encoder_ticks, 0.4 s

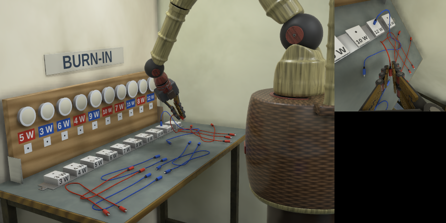R joints 27 37 35 79 -53 45 -109, 489 -415 910, -29 -49 -82, -73 -44 52, 10. Torso joints 340. Base. Camera 238 1284 1309, 17 -96 -22, -98 -17 -3
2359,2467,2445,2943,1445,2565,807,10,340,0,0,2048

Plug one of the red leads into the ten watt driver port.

2293,2442,2672,2848,861,2669,1470,0,340,0,0,2048
